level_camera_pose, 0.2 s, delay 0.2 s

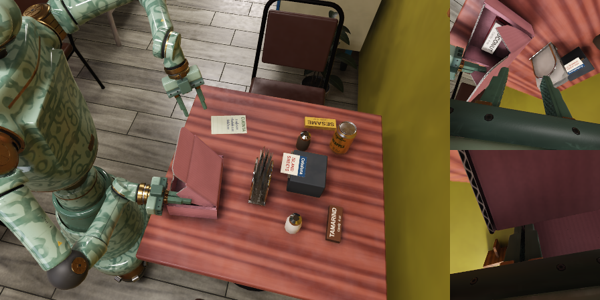R -114 972 459, 99 10 -8, 8 0 100, 3. L -90 790 677, 31 91 -29, 92 -20 33, 49. Base. Camera 1910, 0 83 55, 100 0 0
R471743365599510492508500600003 L477697419531591471592480533049 B500500500

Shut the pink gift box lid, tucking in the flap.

R471743365599510492508500600005 L478697419530591471593479531054
